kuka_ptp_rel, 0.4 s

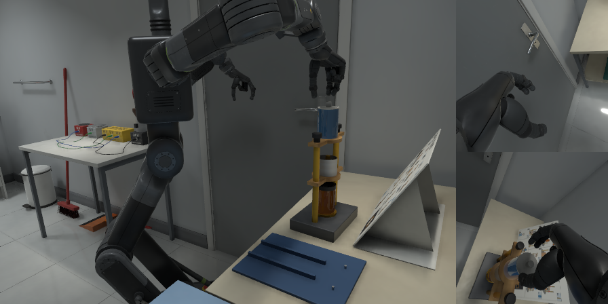R joints 118 61 -106 117 88 -59 31, 444 -198 410, -1 1 -100, 88 47 0, 60, tips 15 10 124, 24 84 125, 7 85 125, -10 41 66, -22 39 59. L joints -20 63 44 132 66 -89 26, 324 426 345, 0 0 -100, -100 -10 0, 70, tips 15 -4 124, 24 -89 126, 6 -90 126, -10 -40 66, -22 -39 59. Torso joints 379. Base. Camera 41 -1089 503, 12 96 -27, 99 -14 -5

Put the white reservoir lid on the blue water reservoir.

R: PTP_REL {A1 2.85, A2 -7.00, A3 3.74, A4 6.16, A5 -0.82, A6 -4.11, A7 14.13}
R: GRIP(60.1)
L: PTP_REL {A1 0.02, A2 0.04, A3 -0.02, A4 0.03, A5 0.00, A6 -0.01, A7 0.06}
L: GRIP(70.5)
